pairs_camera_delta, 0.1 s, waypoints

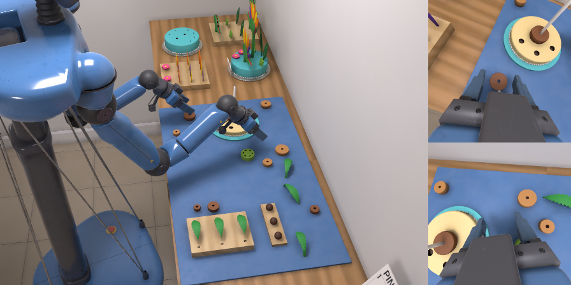R 169 -44 1955, 55 39 74, 46 60 -65, 65. L -107 -150 2076, 63 39 67, 34 64 -69, 62. Base. Camera 2193, 0 -73 -68

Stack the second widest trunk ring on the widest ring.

R: position x=+55 y=+21 z=-13 rotation rx=+0.7 ry=+9.2 rz=+5.6 | L: position x=+0 y=+0 z=+0 rotation rx=-0.1 ry=+0.1 rz=+0.2 | base forward=+0 left=+0 turn_left=+0.0
